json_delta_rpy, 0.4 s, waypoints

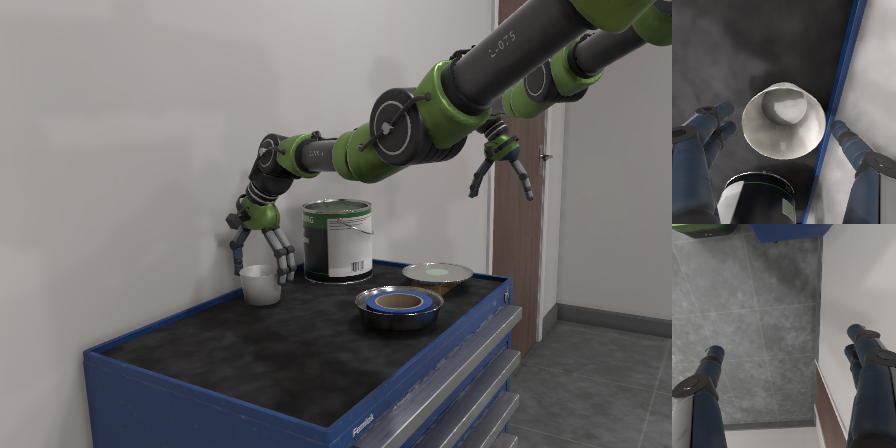R 530 -684 125, 0 0 -100, 100 0 0, 126, tips 0 -75 146, 12 74 147, -12 74 147. L 773 -6 57, 0 0 -100, 100 -3 0, 101, tips 0 59 146, 12 -59 147, -12 -59 147. Camera 29 854 382, 54 -82 -20, -84 -55 -3

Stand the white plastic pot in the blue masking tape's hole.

{"right": {"position": {"x": -0.3, "y": 0.0, "z": 0.1}, "rotation": {"roll": 0.0, "pitch": -0.1, "yaw": 0.0}}, "left": {"position": {"x": 0.1, "y": -0.1, "z": -4.9}, "rotation": {"roll": 0.0, "pitch": -0.1, "yaw": 0.0}, "thumb": {"thumb_x": 0.0, "thumb_y": -0.4, "thumb_z": -0.1}, "index": {"index_x": 0.0, "index_y": -0.3, "index_z": 0.0}, "middle": {"middle_x": 0.0, "middle_y": -0.3, "middle_z": -0.1}}}
